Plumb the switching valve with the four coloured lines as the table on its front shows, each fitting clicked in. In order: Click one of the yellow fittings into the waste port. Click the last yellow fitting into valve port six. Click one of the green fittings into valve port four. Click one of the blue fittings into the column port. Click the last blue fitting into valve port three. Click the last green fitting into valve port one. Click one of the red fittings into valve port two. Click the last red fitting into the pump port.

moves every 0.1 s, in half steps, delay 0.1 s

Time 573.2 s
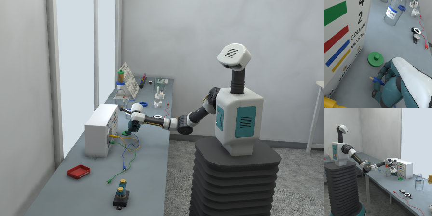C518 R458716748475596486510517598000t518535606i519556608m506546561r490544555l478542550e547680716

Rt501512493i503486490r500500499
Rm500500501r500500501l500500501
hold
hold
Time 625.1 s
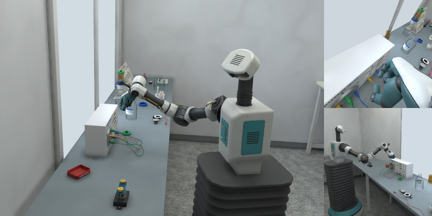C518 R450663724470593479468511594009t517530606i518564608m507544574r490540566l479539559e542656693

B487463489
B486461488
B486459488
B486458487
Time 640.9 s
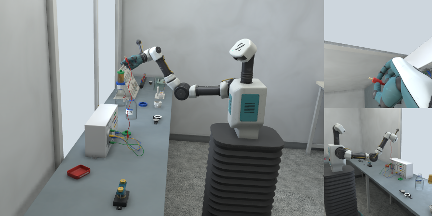C518 R454589727487485402413550504001t517535606i519556608m507545562r490543555l478542551e543638753

B500501505
B500502517
B500503532
B501505546
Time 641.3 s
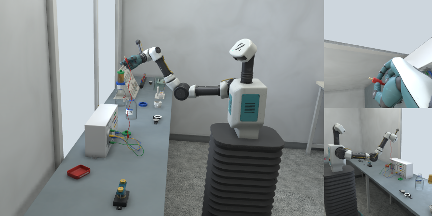C518 R453589721490485402413550501001t517535606i519556608m507545562r490543555l478542551e539638748

B501507557
B501508567
B501508573
B501508575
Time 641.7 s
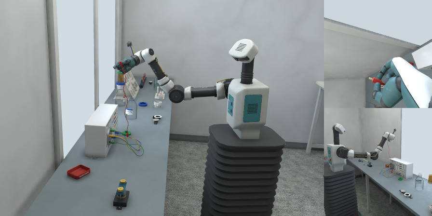C518 R448589687507485401415550486001t517535606i519556608m507545562r490543555l478542551e528637727

B500508572
B500508568
B501507560
B501505548
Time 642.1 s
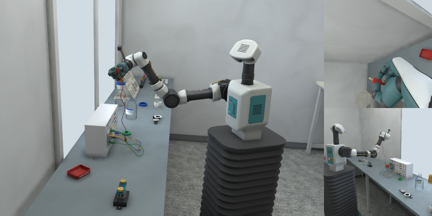C518 R451589647528485405419550469001t517535606i519556608m507545562r490543555l478542551e521638704

B500503535
B500502520
hold
hold
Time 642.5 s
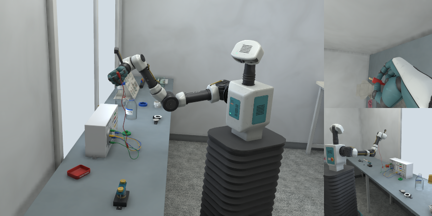C518 R455589630536485408422550461001t517535606i519556608m507545562r490543555l478542551e519638696

hold
hold
hold
R504496498
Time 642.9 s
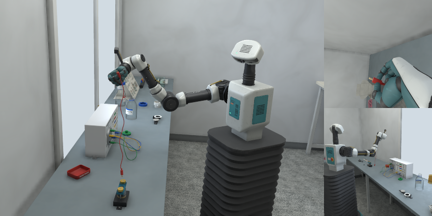C518 R455589631536485408422550462001t517535606i519556608m507545562r490543555l478542551e519638696

hold
hold
hold
hold
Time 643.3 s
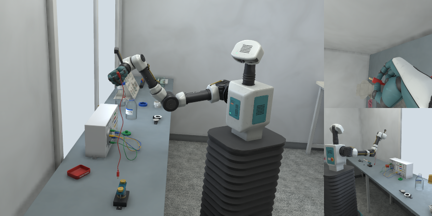C518 R455589631536485408422550462001t517535606i519556608m507545562r490543555l478542551e519638696

hold
hold
hold
hold
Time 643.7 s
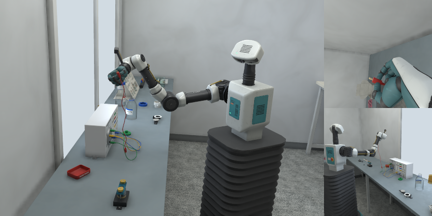C518 R455589631536485408422550462001t517535606i519556608m507545562r490543555l478542551e519637696

hold
hold
hold
hold
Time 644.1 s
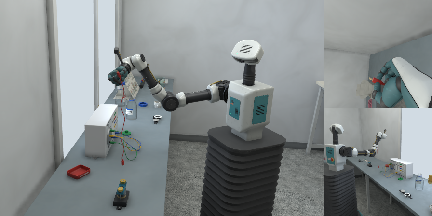C518 R455589631536485408422550462001t517535606i519556608m507545562r490543555l478542551e519638696

hold
hold
hold
hold
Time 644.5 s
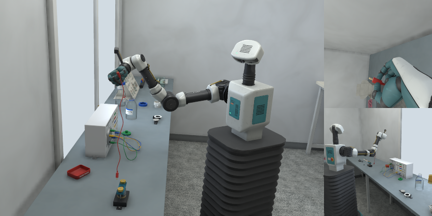C518 R455589631536485408422550462001t517535606i519556608m507545562r490543555l478542551e519638696

hold
hold
hold
hold
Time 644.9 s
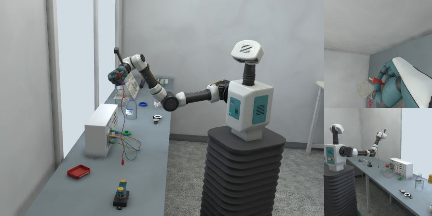C518 R455589631536485408422550462001t517535606i519556608m507545562r490543555l478542551e519638696

hold
hold
hold
hold
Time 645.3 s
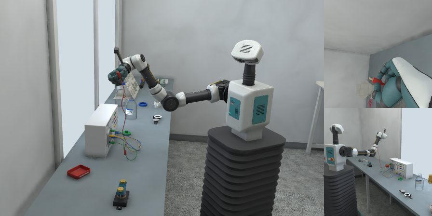C518 R455589631536485408422550462001t517535606i519556608m507545562r490543555l478542551e519638696

hold
hold
hold
hold
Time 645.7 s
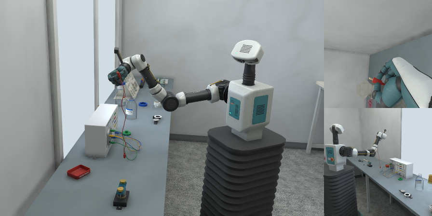C518 R455589631536485408422550462001t517535606i519556608m507545562r490543555l478542551e519638696

hold
hold
hold
hold
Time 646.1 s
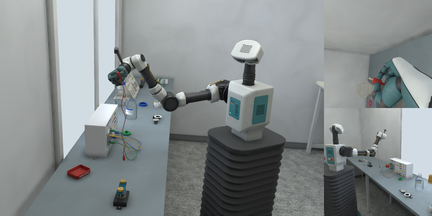C518 R455589631536485408422550462001t517535606i519556608m507545562r490543555l478542551e519638696

hold
hold
hold
hold
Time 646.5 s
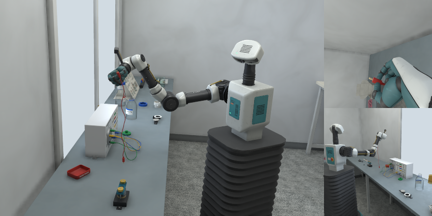C518 R455589631536485408422550462001t517535606i519556608m507545562r490543555l478542551e519638696

hold
hold
Rt503514493
hold
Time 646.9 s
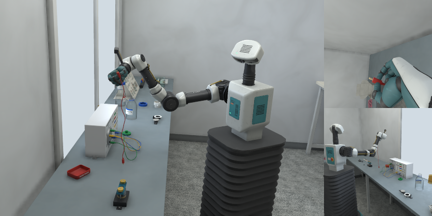C518 R455589631536485408422550462001t517535606i519556608m507545562r490543555l478542551e519638696

hold
hold
hold
R504498501
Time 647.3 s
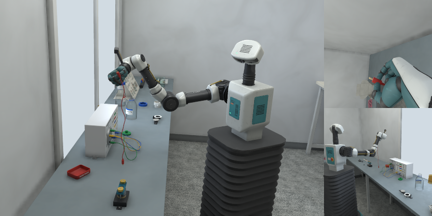C518 R455589631536485408422550462001t518535606i519556608m507545562r490543555l478542551e519638696

R505504511501502498500
R507514525
R511528550504504495500
R511538573506506492500
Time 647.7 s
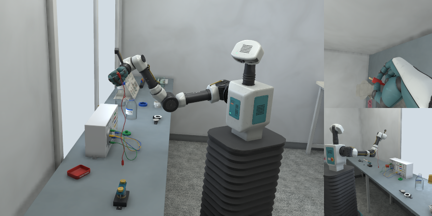C518 R455591634535485407422551463001t518535606i519556608m507545562r490543555l478542551e520642701

R514542592508510489500
R517542602509512487500t502515492i503485490
R518540607510514483500t502518489i504482487
R519538606511516481500t503521487i505480485
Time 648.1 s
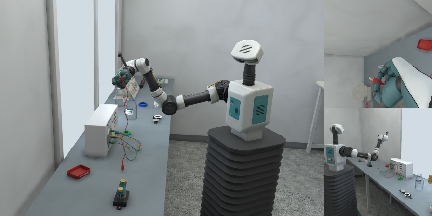C518 R456599650527487405424558470001t518535606i519556608m507545562r490543555l478542551e521649714

R518548597513518479500t503524484i505478482
R519560583515520479500t504526482i506476480
R519580569519522474500
R519590556518524471500t503522486i505479484m500501499r499501499l500501499
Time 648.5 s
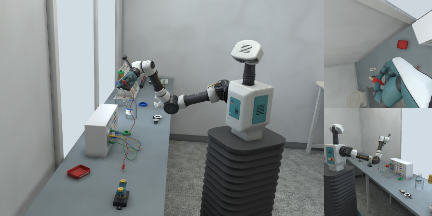C518 R459612672511494401431572488000t518535606i519556608m507545562r490543555l478542551e529656740

R517600547520524470500t502518489i504482487m500501498
R517602545520526470500t502514492i503486490
R518604543520526470500t502513493i503486491m500499500
R518602543520526470500m500499501l501499501
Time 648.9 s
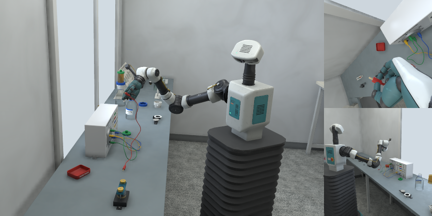C518 R461630681496505400445583507001t518535606i519556608m507546561r489544555l478543550e536659751

R518602543520526470500r500500501
R518600543521528471500
R518602543521528471500
R517600542520526470500t501515492i503485490m500500501
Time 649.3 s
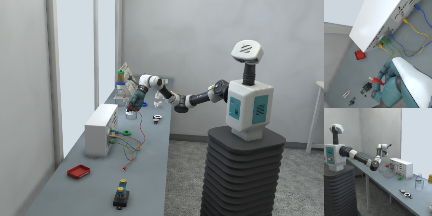C518 R464655691478523405470591529001t518535606i519555608m507545561r490544556l478542551e546662762

R515602541521526468500
R513600539520526470500
R504600535517524473500t503518489i504482487
R492594531514520478500
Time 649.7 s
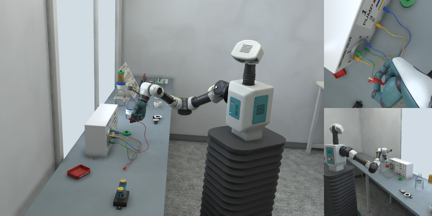C518 R466676700468541414495589544001t518535606i519556608m507545562r490544556l478542551e550669760

R476582522511512485500
R468566514506508492500t503521487i505480485
R469544505t503524484i506478482
R477528501t503526482i506476480
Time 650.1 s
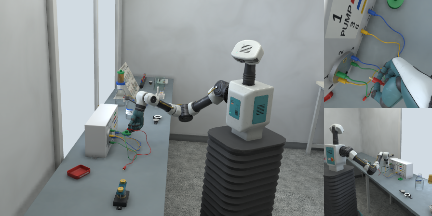C518 R460693704466549419507587549000t518535606i519555608m507545562r490544556l478542551e549676750

R488510499502500501500t504528479i507474477
Rt503525482i506476480
R503496500t502521487i505479484m500501498r500501498l500501499
Rt502517490i504482487
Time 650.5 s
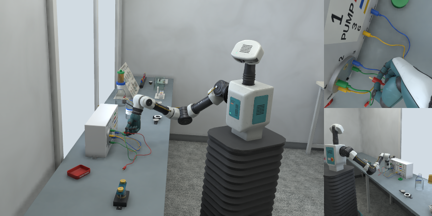C518 R458695704466549420507586550000t518535606i519556608m507545562r490544556l478542551e548677748

Rt501513493i503486491
Rm500500501r500499500
hold
hold
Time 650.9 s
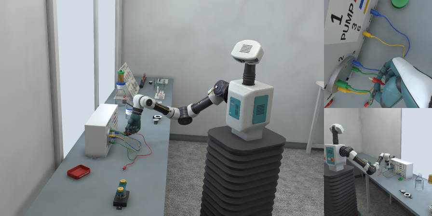C518 R458696704466549420507586550001t518535606i519556608m507546561r490544554l478543550e548677748

R496496499m500499501r500500501l501499501
R489496502500498500500
R476496502500496500500
R468496504499494502500
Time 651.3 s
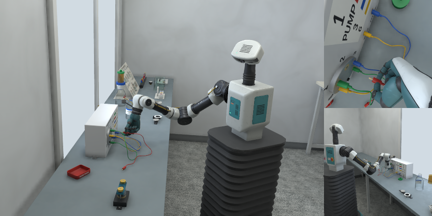C518 R456696705467549420507586550001t518535606i519556608m507545562r490543556l478542550e546676746

R458496504
R455496507500496503500
R460496503
R470496503502498501500
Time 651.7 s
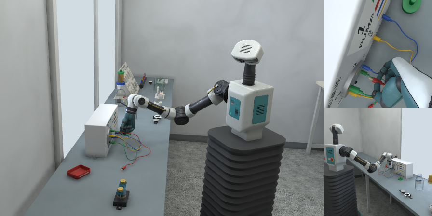C518 R447696706469548418504587549001t518535606i519556608m507545562r490543556l478542550e539673738

R482496501
R490496500
hold
hold
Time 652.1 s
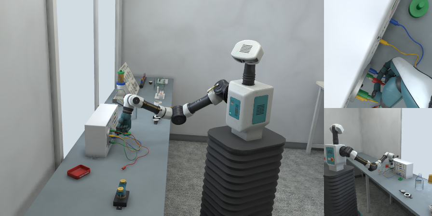C518 R444696706470549418504587550001t518535606i519556608m507545562r490543556l478542550e537672735

R503496500
hold
hold
hold
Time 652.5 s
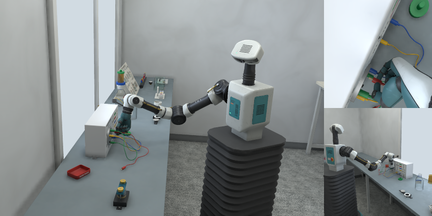C518 R444696706469549418504587550001t518535606i519556608m507545562r490543556l478542550e537672735

hold
R500494500
hold
hold
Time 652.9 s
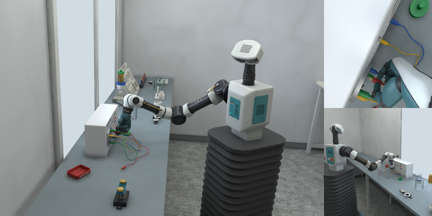C518 R443695706469549418504587550001t518535606i519556608m507545562r490543556l478542550e537671735

hold
hold
hold
hold
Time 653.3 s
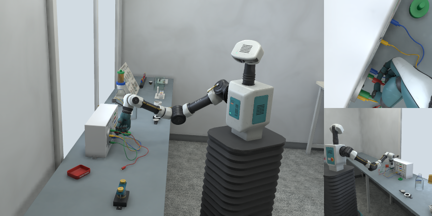C518 R443696706469549418504587550001t518535606i519556608m507545562r490543556l478542550e537671735

hold
R500498500
R497498500500502500500
R496496499
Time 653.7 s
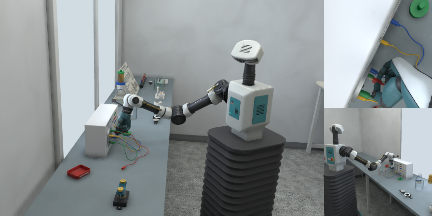C518 R443696706469549418504587550001t518535606i519556608m507545562r490543556l478542550e537671735

R494494498
R494496498
R494496498
R496496499500502500500t502515492i503485490
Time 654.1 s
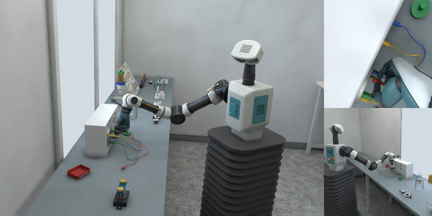C518 R441696706469549418505587550001t518535606i519556608m507545562r490543556l478542550e535670734

R494496498500502497500t503518490i504482487
R496496499t503521487i504480484
Rt504524485i505478482
Rt504526482i506476479
